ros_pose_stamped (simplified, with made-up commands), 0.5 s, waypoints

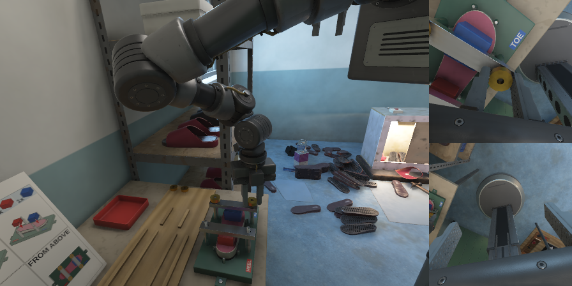R 377 -89 537, 0 0 -100, 0 -100 0, 110. L 252 320 102, 1 0 -100, -38 -92 0, 28. Base. Camera -138 632 488, 82 -43 -38, -48 -87 -6
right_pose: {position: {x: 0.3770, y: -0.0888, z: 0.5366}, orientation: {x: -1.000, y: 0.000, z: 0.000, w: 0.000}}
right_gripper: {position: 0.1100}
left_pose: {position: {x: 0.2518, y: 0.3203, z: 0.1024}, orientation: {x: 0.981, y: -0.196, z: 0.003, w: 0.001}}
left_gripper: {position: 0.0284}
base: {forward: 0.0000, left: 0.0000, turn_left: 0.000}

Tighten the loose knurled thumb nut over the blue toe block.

right_pose: {position: {x: 0.3770, y: -0.0883, z: 0.5369}, orientation: {x: -1.000, y: 0.001, z: 0.000, w: 0.000}}
left_pose: {position: {x: 0.2513, y: 0.3213, z: 0.1022}, orientation: {x: 0.700, y: -0.714, z: 0.004, w: -0.002}}
left_gripper: {position: 0.0190}
